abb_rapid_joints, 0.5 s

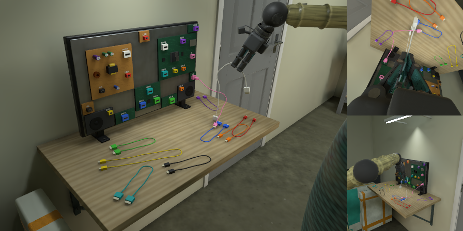R joints 142 60 55 115 -77 -66 -150, 711 -281 283, 45 17 -88, -36 93 0, 2. Torso joints 549. Camera 14 575 589, 71 -54 -45, -60 -80 1
MoveAbsJ [142.1,59.7,55.2,115.4,-77.2,-65.9,-150.3], vmax, fine, tool0;
g_MoveTo 2.2;
Set_torso [549.3];

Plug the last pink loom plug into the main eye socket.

MoveAbsJ [141.4,60.7,55.8,114.4,-75.1,-65.5,-157.1], vmax, fine, tool0;
g_MoveTo 0.0;
